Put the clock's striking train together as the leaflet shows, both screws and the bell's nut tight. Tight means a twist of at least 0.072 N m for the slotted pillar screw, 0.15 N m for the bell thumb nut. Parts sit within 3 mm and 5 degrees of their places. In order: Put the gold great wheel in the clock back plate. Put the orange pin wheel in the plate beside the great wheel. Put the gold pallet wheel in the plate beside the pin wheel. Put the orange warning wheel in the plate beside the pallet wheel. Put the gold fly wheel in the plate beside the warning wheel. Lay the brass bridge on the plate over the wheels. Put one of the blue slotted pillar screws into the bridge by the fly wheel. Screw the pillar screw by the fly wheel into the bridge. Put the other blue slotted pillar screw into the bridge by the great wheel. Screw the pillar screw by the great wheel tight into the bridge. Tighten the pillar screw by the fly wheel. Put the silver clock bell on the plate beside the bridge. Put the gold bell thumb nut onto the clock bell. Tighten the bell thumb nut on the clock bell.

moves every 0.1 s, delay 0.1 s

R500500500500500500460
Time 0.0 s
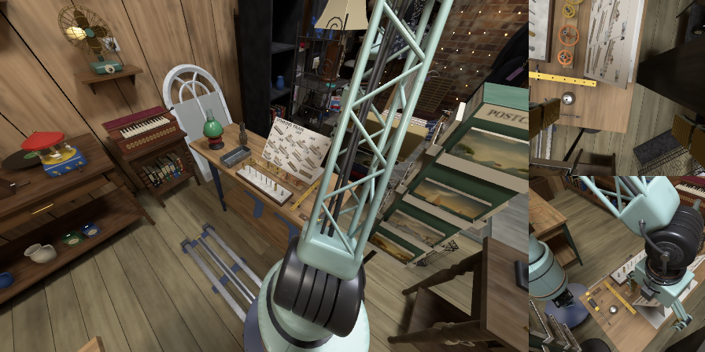C544 R602625455500600500567500574176e565471367

R487500497500500500460
R466500492500500500460
R451499488500500500460
R448499488500500500460
R449500488500500500460
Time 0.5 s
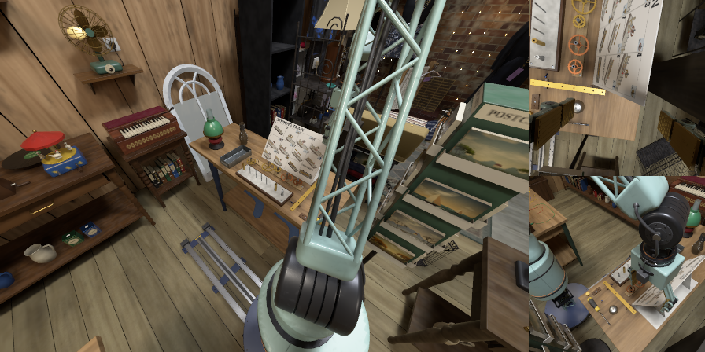C544 R588625451500600500567499574133e558468364

R449500488500500501460
R449499488499500501460
R450500488499500501460
R449500488499499502460
R450500488499499502462
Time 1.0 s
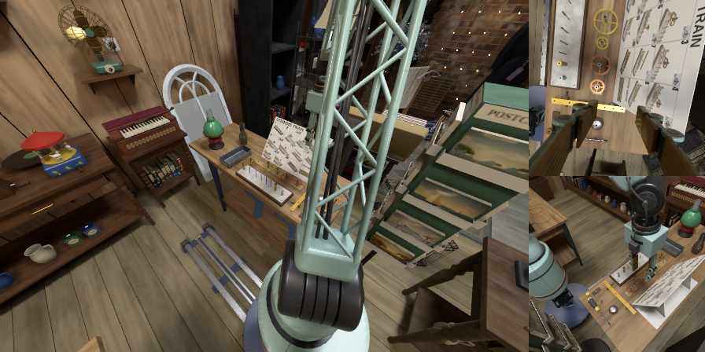C544 R560626444502600501567498574061e543462359

R450500489499500502500
R449502489
R452510497
R457521508
R465531519
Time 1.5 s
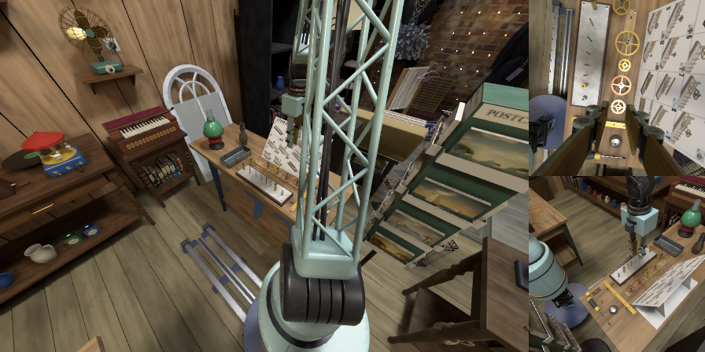C544 R534628441502600501567498574030e530459356

R473536524
R477538528
R480540529
R481540529
R481540530
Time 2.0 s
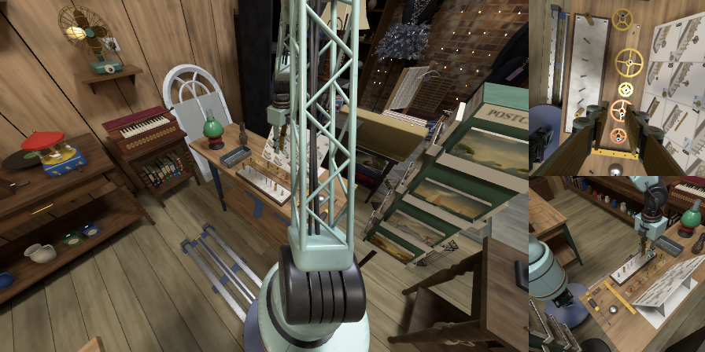C544 R520648454501600498567501574030e523472376

R481540530
R481540530
R483539528
R484539526
R489534519
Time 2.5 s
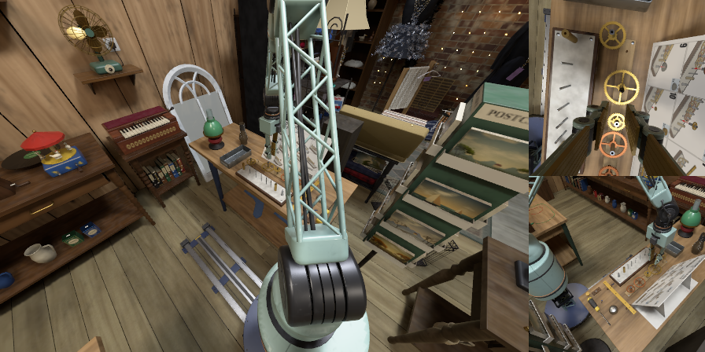C544 R510669469501600498567501574030e516490395

R494528511
R499517505
hold
R501501500
hold
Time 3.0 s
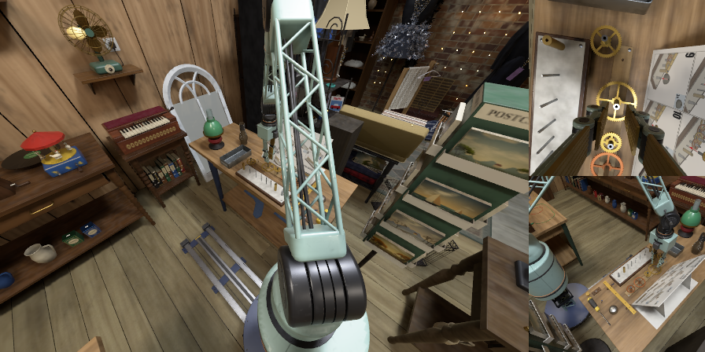C544 R507678473500600499567500574030e514500403

hold
R499505501
R498512502
R497518502
R498517501
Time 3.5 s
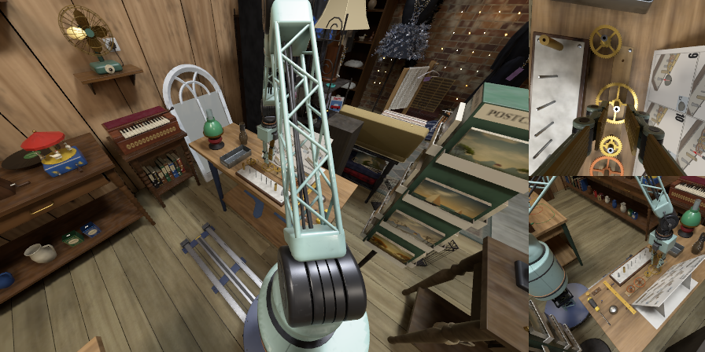C544 R507682473500600500567500574030e514501404

R499514500501501500500
R500513500
R500510500
R500505500
R500500500
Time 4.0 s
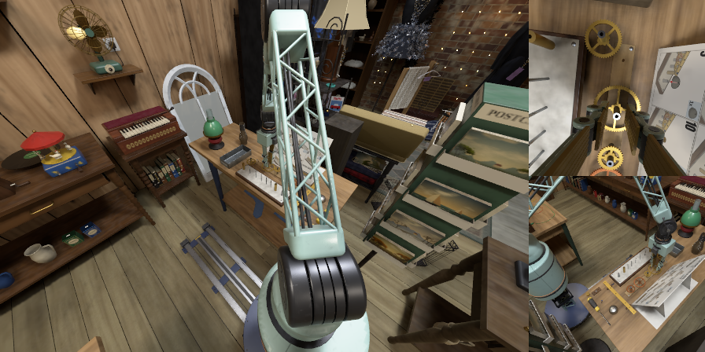C544 R506689473500600500568500573030e513506408

hold
R500500500500500500470
hold
hold
hold
hold
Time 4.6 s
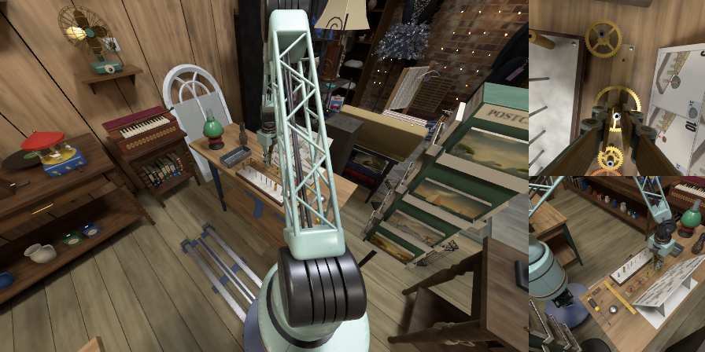C544 R506689473500600500568500573011e513506408

hold
hold
hold
R500487500
R500473500
R500459499
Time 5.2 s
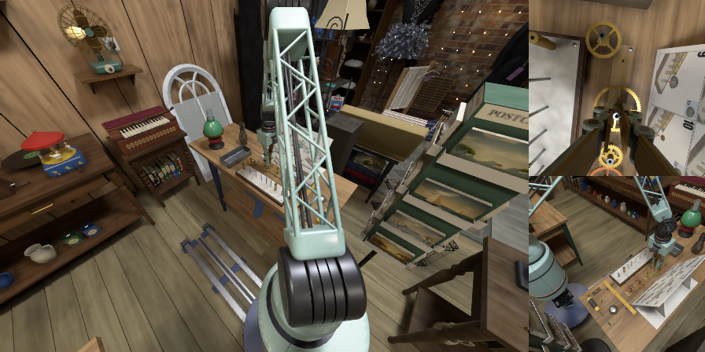C544 R506685473500600501568500573011e513505407

R497456499
R485458491
R471467483
R460481476
R456493473
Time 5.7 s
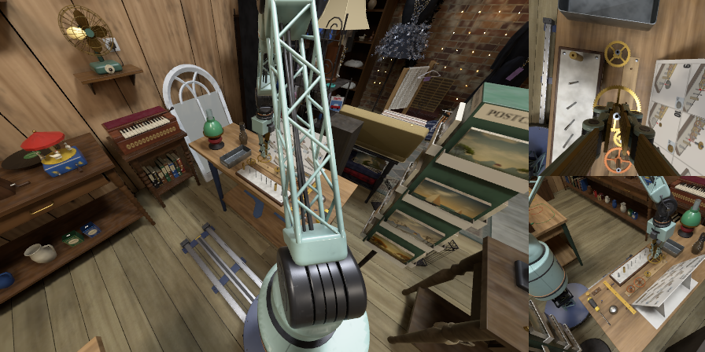C544 R498665468500600501568499573011e510490395

R456500474
R461502476
R473506483
R485511491
R494509497
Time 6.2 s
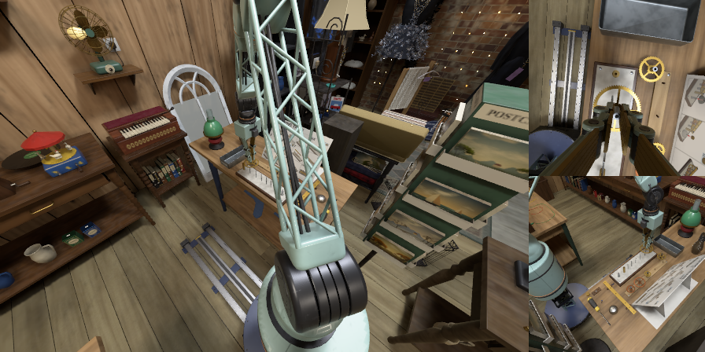C544 R479666457501600501568498573011e497486388

hold
hold
hold
hold
R500501500
R499502500
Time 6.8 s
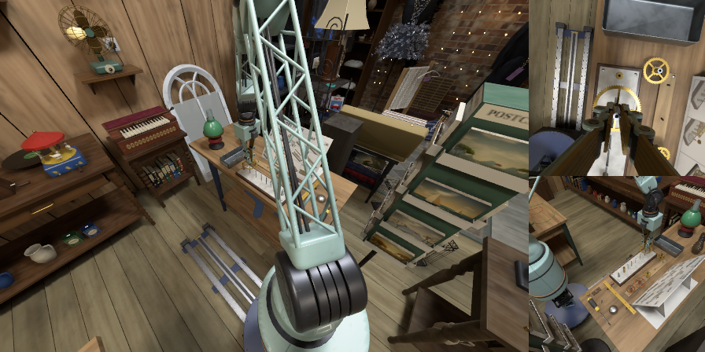C544 R478668456500600500568500573011e496488389

R499504500
R500504500
R500505500
R500505500
R500505500
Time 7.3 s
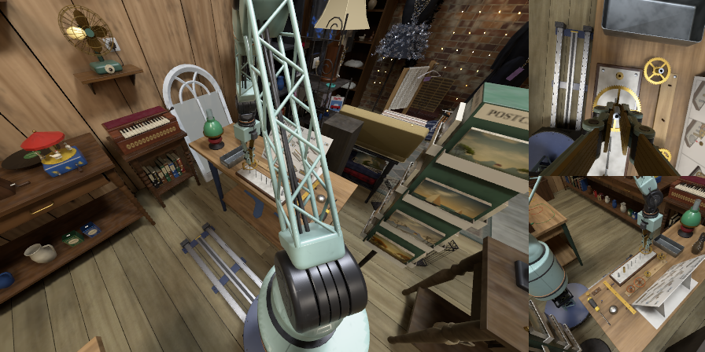C544 R478670456500600500568500573011e495489390

R500500500
hold
hold
hold
hold
hold
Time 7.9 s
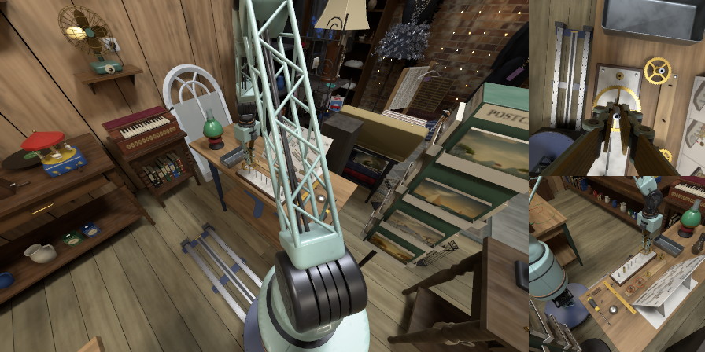C544 R478670456500600500568500573011e495489390

R500508500
R500517500
R500526500
R500529500
R499527500
R501528499
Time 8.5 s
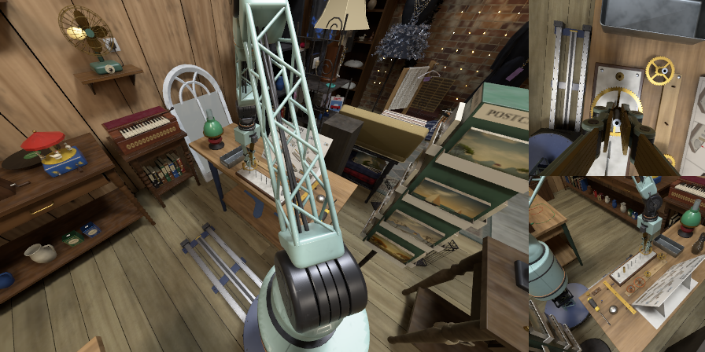C544 R478675457500600500568500574011e495492394

R500533499
R500502502500500500500
hold
hold
hold
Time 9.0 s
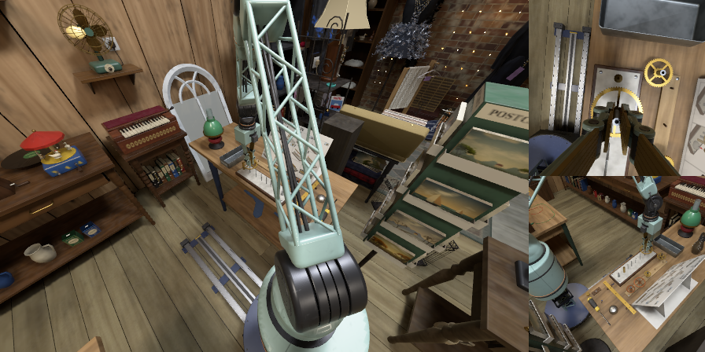C544 R478674457499600500568500573011e495492393

R500502500
hold
R500501500
R500500500
R500499500
R500496500
R500494500
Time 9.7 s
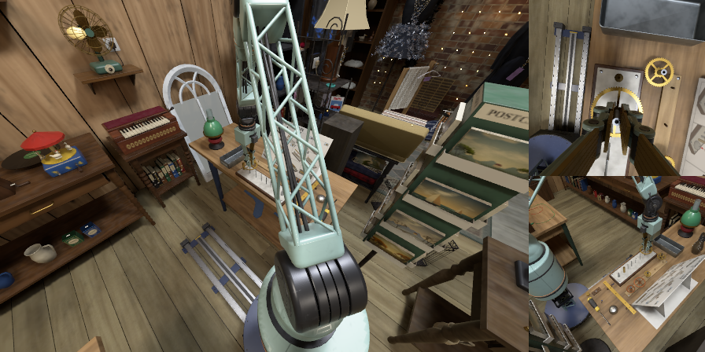C544 R478675457499600501568500573011e495492393

R498495498499500499500
R497499498
hold
hold
R500499500
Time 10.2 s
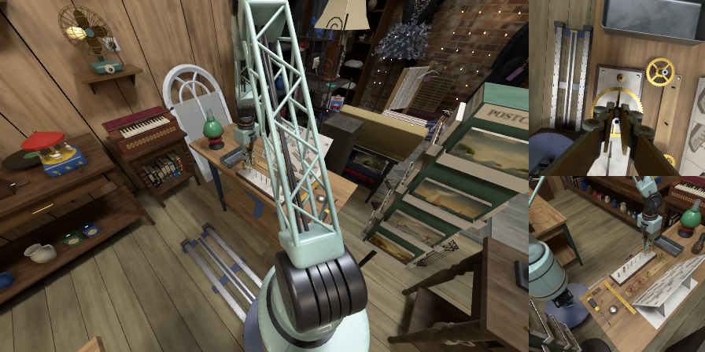C544 R477674456500600500568500573011e494491392

hold
hold
R500501500
R500502500
R500504500
R500505500
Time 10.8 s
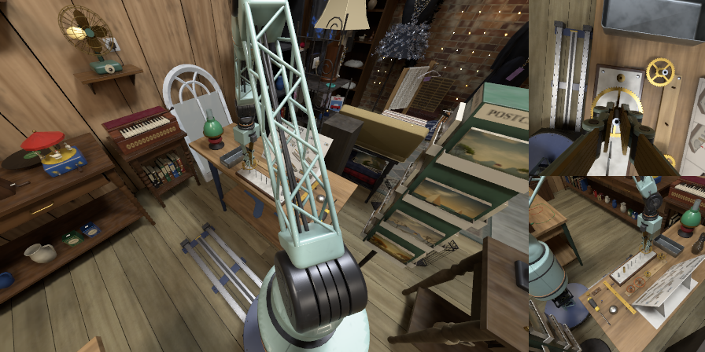C544 R477674456500600500568500573011e494492392

R500506500
R500506499
R500506499
R500505500
R500503500
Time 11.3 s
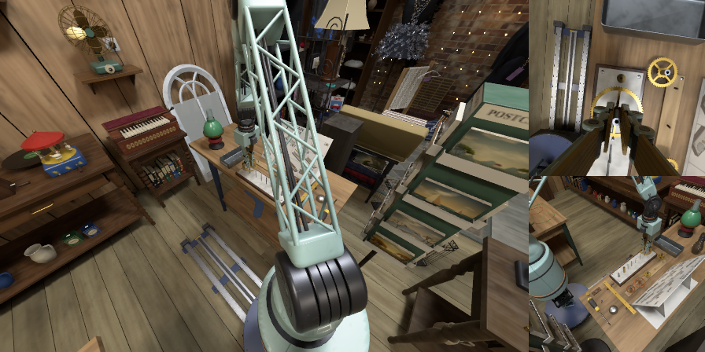C544 R477677456500600500568500573011e494493394

hold
hold
hold
R500509500
R500519500
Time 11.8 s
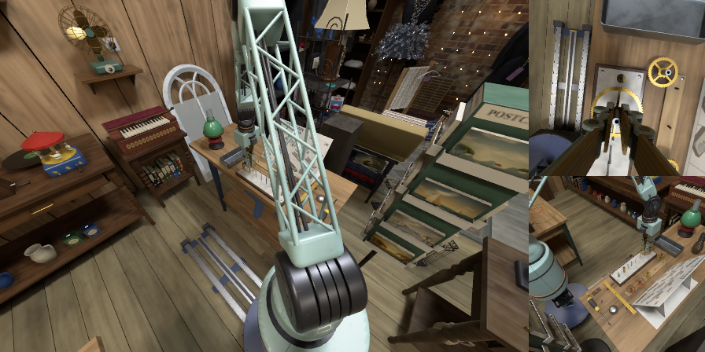C544 R477678456500600500568500573011e494494394

R500523500
R500519499
R500514500
R500511500
hold
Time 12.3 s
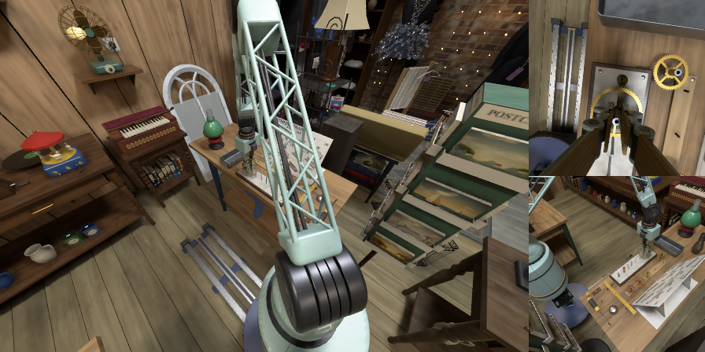C544 R477688456500600500568500573011e492500400

hold
hold
R500500500
hold
R500501500
R500502500
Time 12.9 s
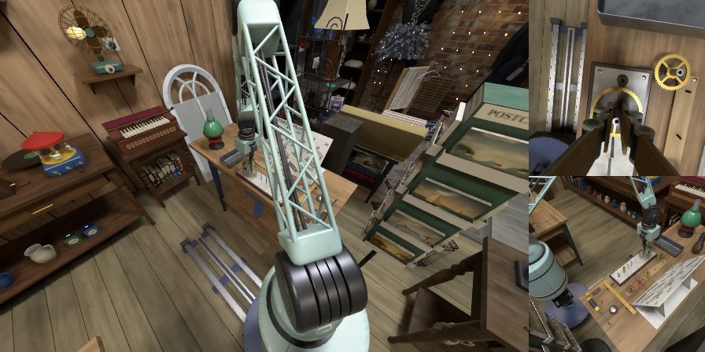C544 R477689456500600500568500573011e492501400

R500503500
R500502500
R500501500
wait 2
R500501500500500500519
hold
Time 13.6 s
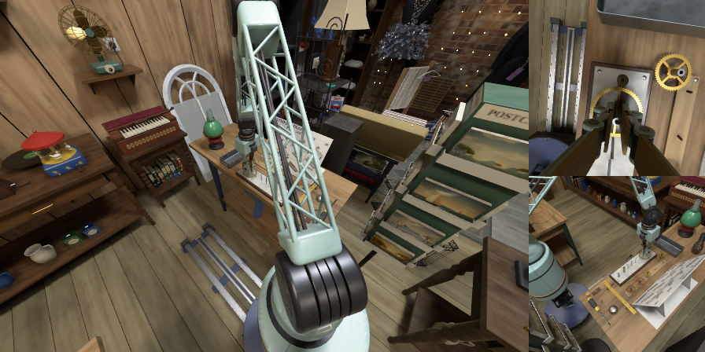C544 R477690456500600500568500573011e492502401

hold
hold
hold
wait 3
R500491499
R500472500
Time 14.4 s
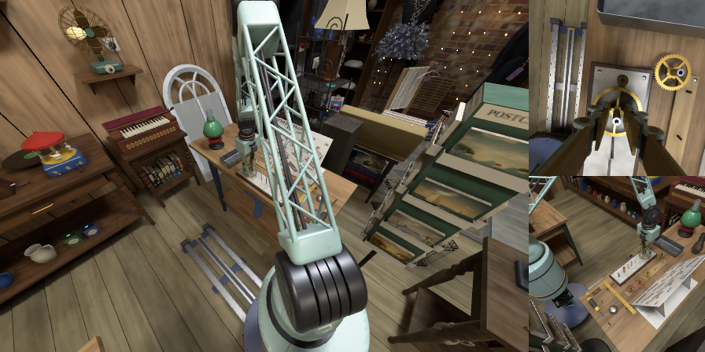C544 R477689456500600500568500573030e492502401

R507459499
R519462497
R533476494
R543489493
R548497493
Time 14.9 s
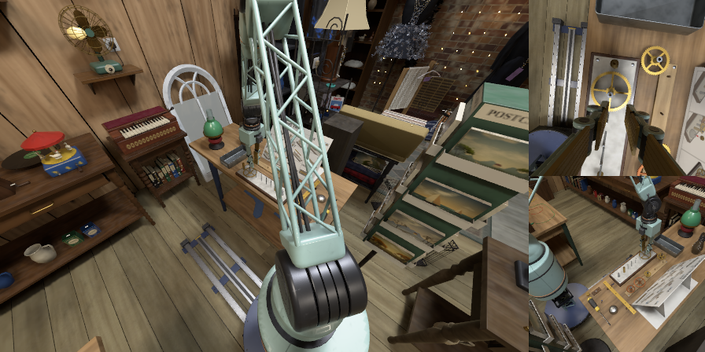C544 R486673455500600501568499574030e499490392

R549501492
R549501492
R549501492
R549501492
R548501492
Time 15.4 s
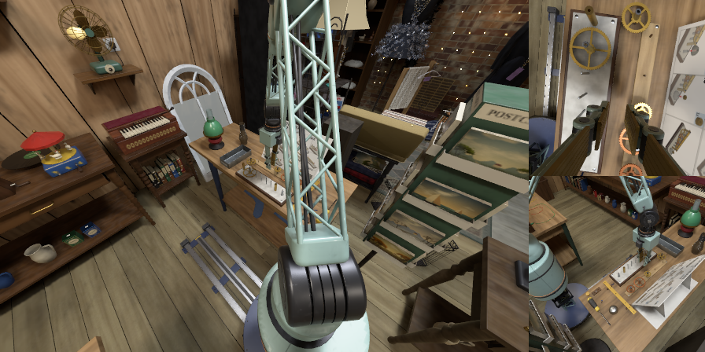C544 R513673450499600500568500574030e516486391

R547502493
R544505493
R534509494
R520514496
R508513499
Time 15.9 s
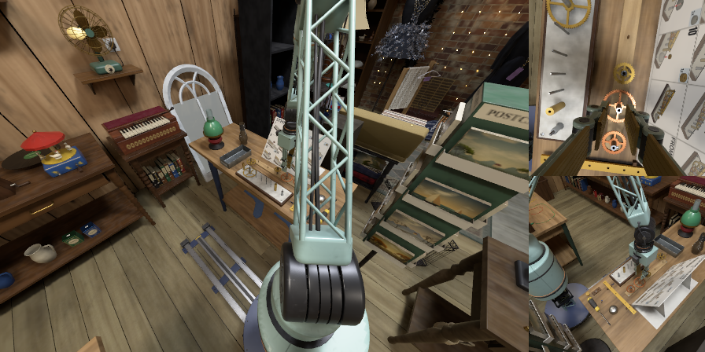C544 R534676447499600500568501573030e532486392

hold
hold
R500500500500499499500
hold
hold
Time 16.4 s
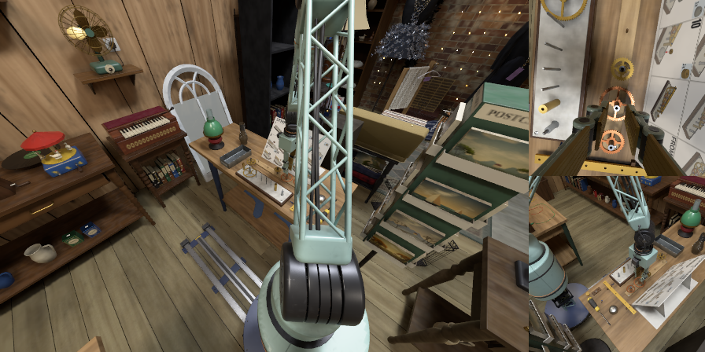C544 R536679447500600500567500574030e533488394

R500507500
R500514500
R500517500
R500515500
R500513500
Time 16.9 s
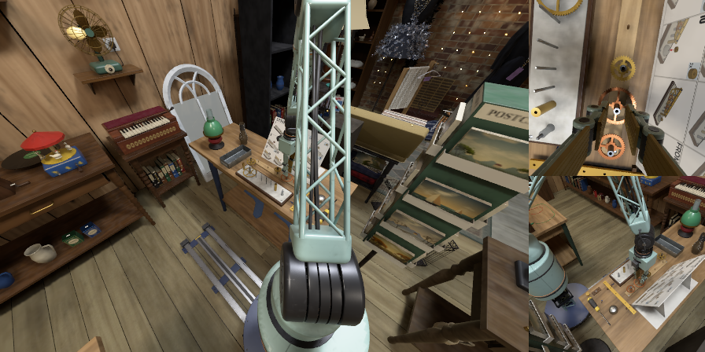C544 R536684447500600500567500574030e533492397

R500512500
R500506500
hold
R500500500
hold
R500500500500500500470
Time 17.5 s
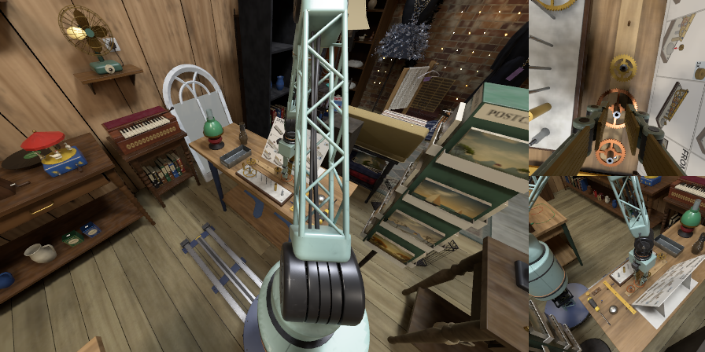C544 R536688447500600500567500574030e533495400

hold
R500500500
hold
hold
hold
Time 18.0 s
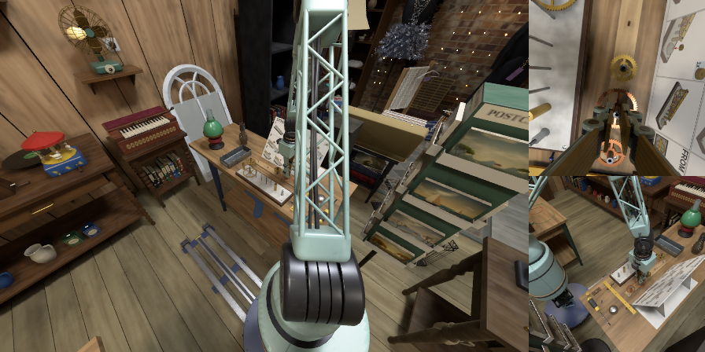C544 R536688447500600500567500574011e533495400

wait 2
R500489500
R500477500
R500465500
R498461500
R487461500
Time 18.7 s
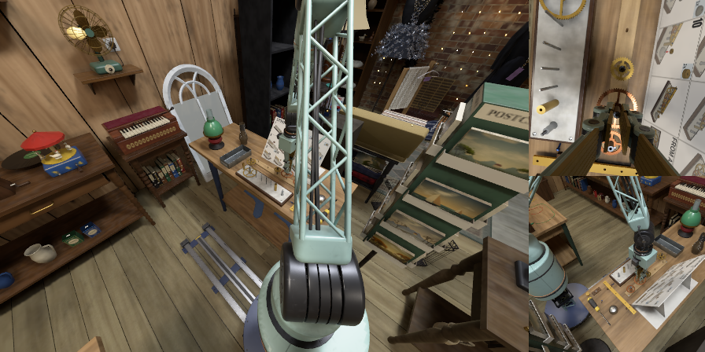C544 R536677447500600501567499574011e532489394

R474466500
R461478501
R454488501
R451497501
R451500500
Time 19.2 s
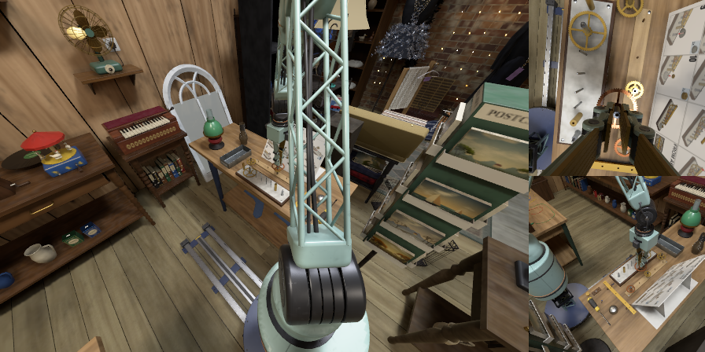C544 R518664447502600500567499574011e522480384

R451501500
R451501500
R455501500
R461502500
R474507500
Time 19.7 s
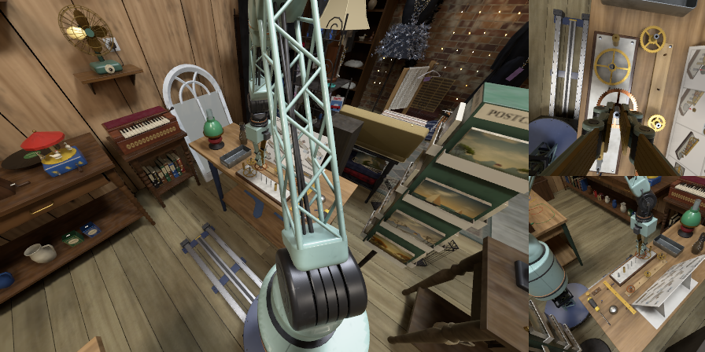C544 R493664447502600500567499574011e505481384

R485511500
R495509500
hold
hold
hold
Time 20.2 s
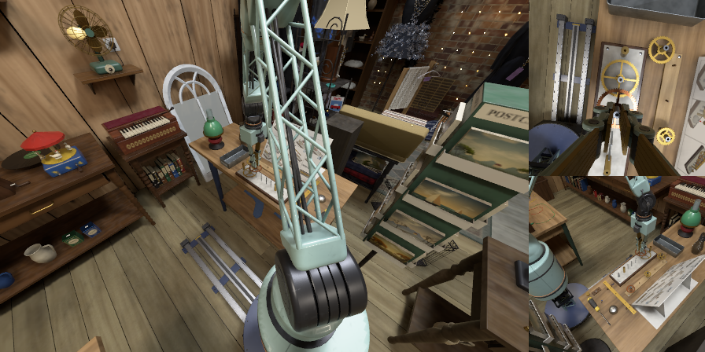C544 R487668447500600500567500574011e501483386

R500500500
hold
R500501500
R500503500
R500505500
R500505500
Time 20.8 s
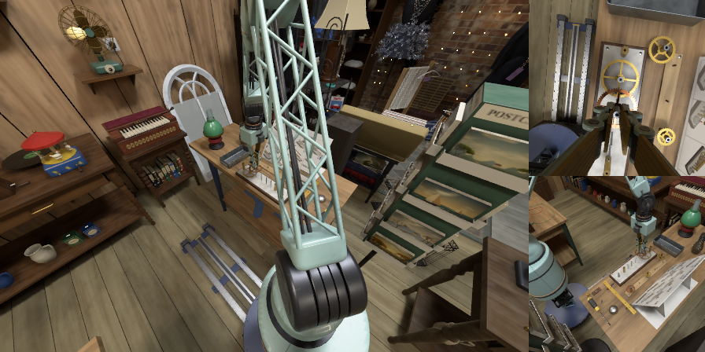C544 R487669447500600500567500574011e501484386

R500505500
R500505500
R500505500
hold
hold
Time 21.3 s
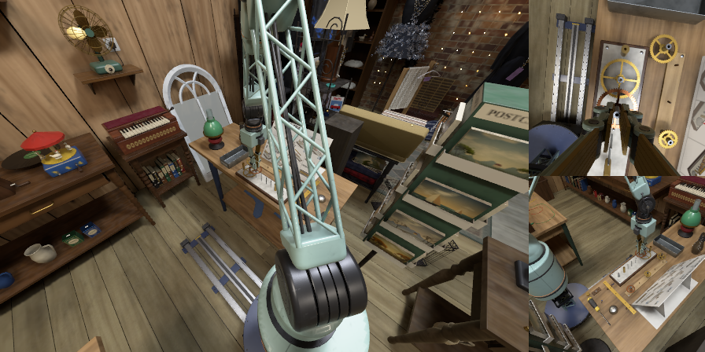C544 R487671447500600500567500574011e500485388

hold
R500508500
R500516500
R500520500
R500518500
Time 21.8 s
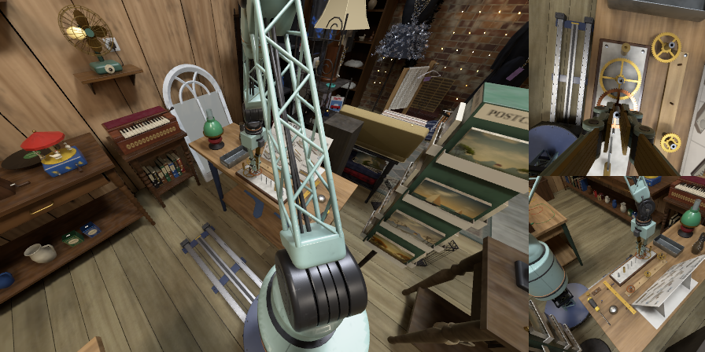C544 R487676447500600500567500574011e500488390

R500516500
R500513500
R500509500
R500508500
hold
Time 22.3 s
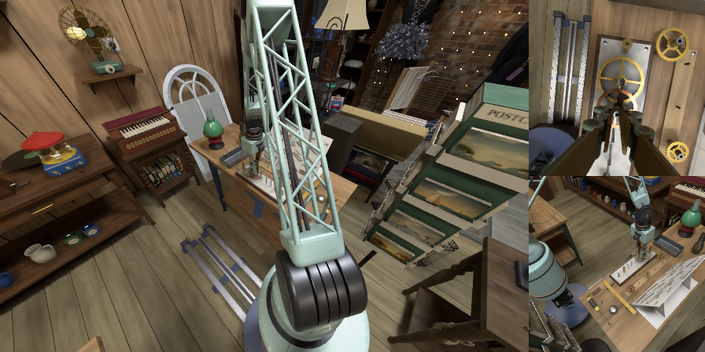C544 R487683447500600500567500574011e499493395

hold
hold
R500500500500500500519
hold
hold
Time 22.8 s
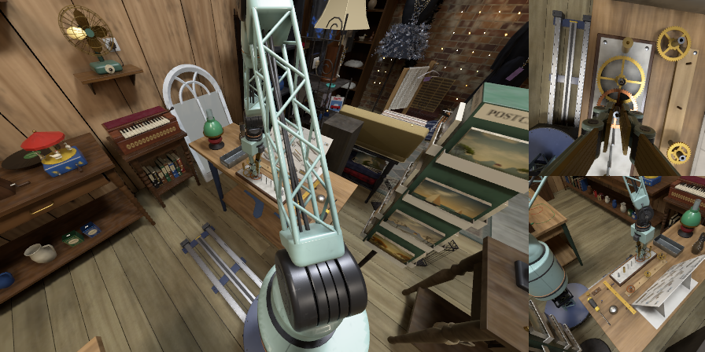C544 R487684447500600500567500574017e499494396

hold
R500497502
R498482510
R495469521
R491473535
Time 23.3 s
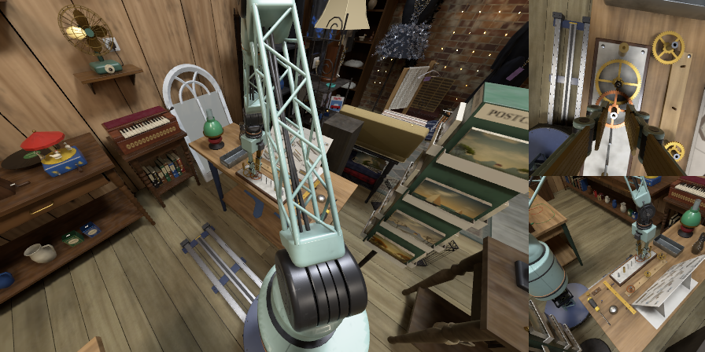C544 R486679450500600500567500574030e499492394

R488487548
R487499554
R488503553
R488508550
R489511545
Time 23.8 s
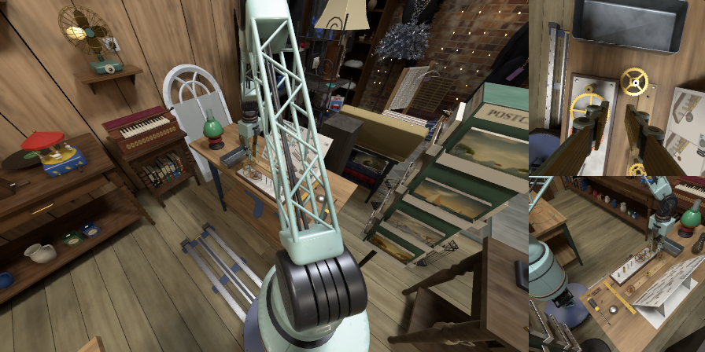C544 R480674475501600498567501574030e498499400

R493517531
R497520516
R499514505
hold
hold
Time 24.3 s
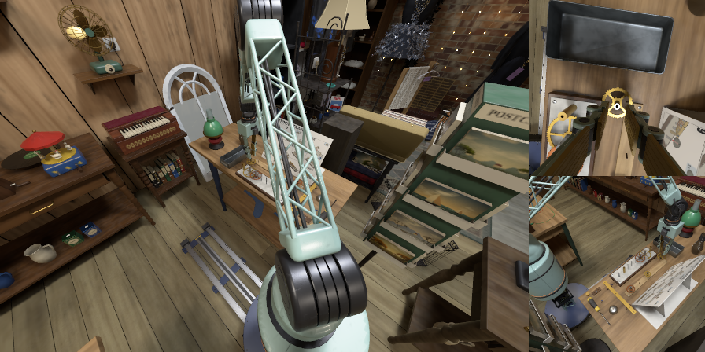C544 R478681486500600499567501574030e496511408

hold
R499508501
R498514502
R498517502
R498514500
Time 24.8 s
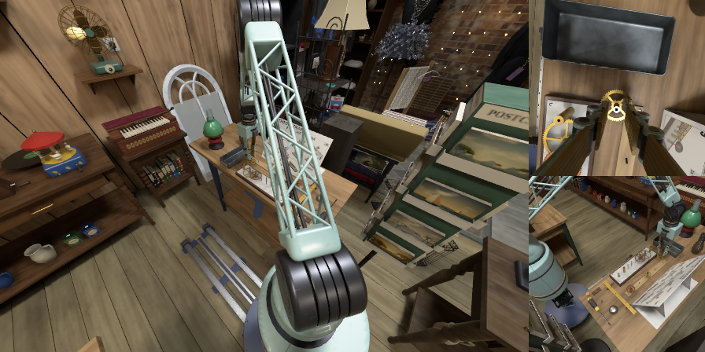C544 R477685487500600500567500574030e495512409

R499513500
R500512500
R500507500
R500502500
hold
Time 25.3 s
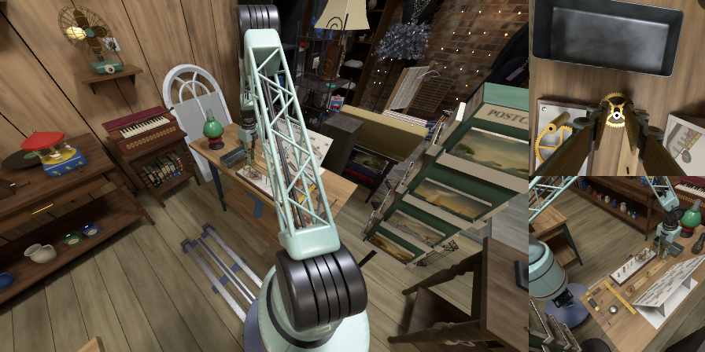C544 R477690487500600500567500574030e494516412

hold
R500500500500501500470
hold
R500500500500500500500
hold
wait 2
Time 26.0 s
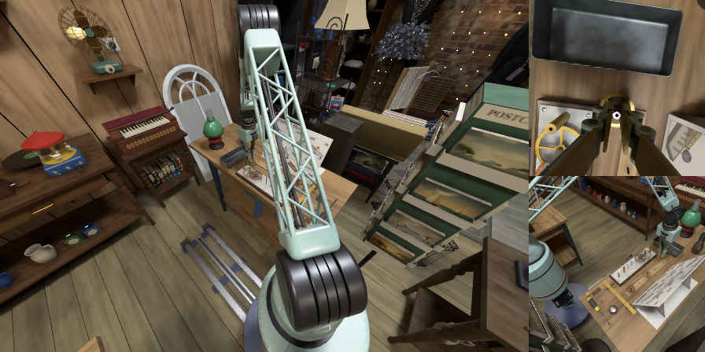C544 R477690487500600500568500574011e494516412

hold
hold
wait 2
R500488500
R500475500
R500462500
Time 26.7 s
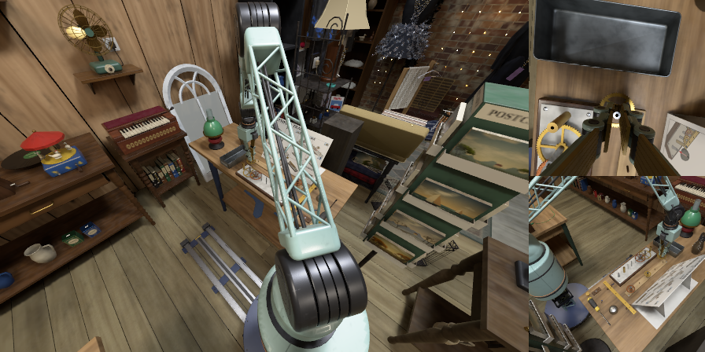C544 R477687487500600500568500574011e495515411

R500458498
R504457489
R509461477
R514474465
R517487456
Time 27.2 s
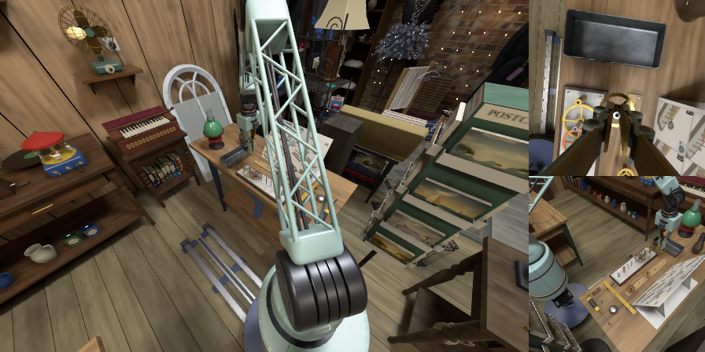C544 R480666480500600502568499574011e497499400

R519496452
R520499451
R519500452
R518501453
R517501455
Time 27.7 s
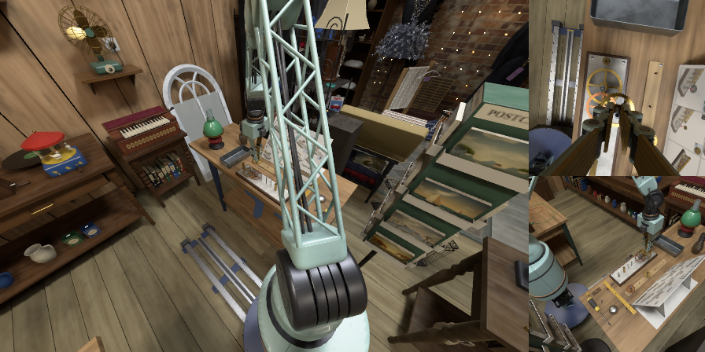C544 R489664455499600502568499574011e503484387

R516502461
R511507473
R506510485
R502509494
hold
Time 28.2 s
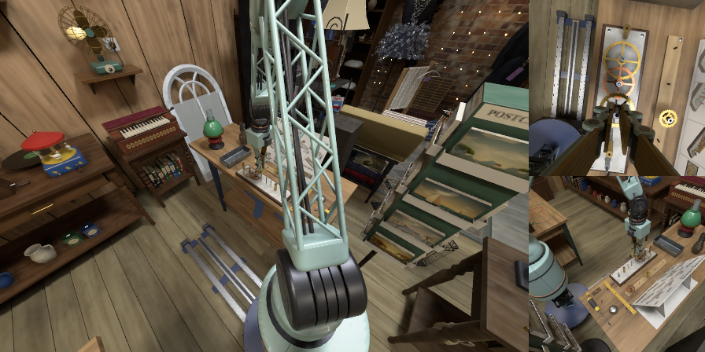C544 R495668439500600500568500574011e506479382

hold
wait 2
R500500501
R500501501
R500503501
R500504501
